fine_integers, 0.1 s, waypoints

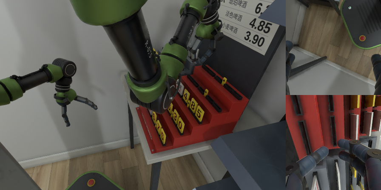R 561 -243 250, -8 5 -100, -75 65 10, 16, tips 0 -17 145, 12 16 147, -12 16 147. L 241 164 -28, 14 -44 -89, -83 43 -34, 126, tips 0 75 145, 12 -74 147, -12 -74 147. Base. Camera -69 -391 549, 65 43 -62, 55 -83 1
56110,-24349,24975,12829,-28094,-1275,1552,0,-1692,14524,1152,1558,14651,-1151,1582,14680,24072,16421,-2757,14624,-25738,7067,12610,0,7517,14544,1151,-7406,14655,-1152,-7406,14655,0,0,0

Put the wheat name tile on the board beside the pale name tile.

68200,-18201,27741,12936,-28020,-1294,1510,0,-1700,14521,1152,1549,14646,-1152,1504,14673,24055,16407,-2745,14623,-25739,7069,12610,0,7519,14542,1151,-7410,14652,-1152,-7410,14652,4,2,-1
